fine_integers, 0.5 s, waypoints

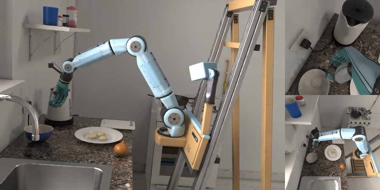R 894 -117 183, 35 47 -81, 8 -88 -47, 31, tips 15 24 124, 21 70 125, 4 70 125, -12 70 122, -28 73 109. Camera 487 1487 600, -6 -98 -20, -99 4 9
89354,-11695,18254,-25922,193,-5005,3143,1505,2359,12439,2097,6983,12540,404,7021,12521,-1243,7036,12171,-2754,7284,10908

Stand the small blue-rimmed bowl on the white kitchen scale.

91017,-9398,13137,-25374,2723,-6241,3025,1507,2244,12435,2093,6985,12500,406,6983,12526,-1246,7030,12174,-2747,7269,10907
